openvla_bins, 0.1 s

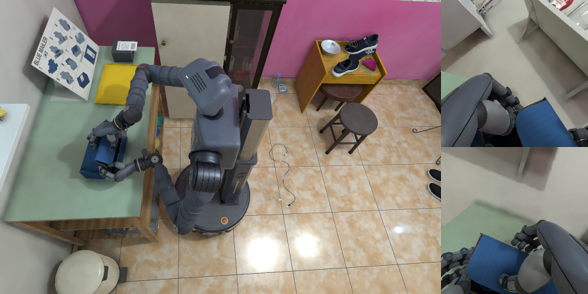R -506 1 1105, -30 72 63, -95 -16 -27, 54, tips 16 13 124, 20 82 125, 4 83 125, -13 84 121, -27 82 111. L -510 86 1106, -96 -29 1, 25 -83 49, 0, tips 15 -40 124, 21 -52 125, 4 -53 125, -12 -52 121, -27 -50 109. Base. Camera 1184, 8 -47 -88

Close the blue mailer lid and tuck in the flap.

128 128 128 128 128 128 172 128 127 128 128 127 128 128 128 128 128 128 128 128 128 128 128 128 128 128 128 128 0 128 128 128 128 128 128 128 128 128 128 128 128 128 128 128 128 128 128
